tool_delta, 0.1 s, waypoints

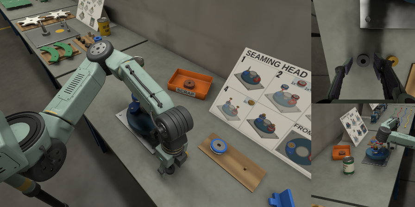R 39 575 254, 0 100 0, 75 0 67, 57. Base. Camera 596, -1 72 70, 100 2 0

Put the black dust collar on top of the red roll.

R500500500500499499466 B500501500
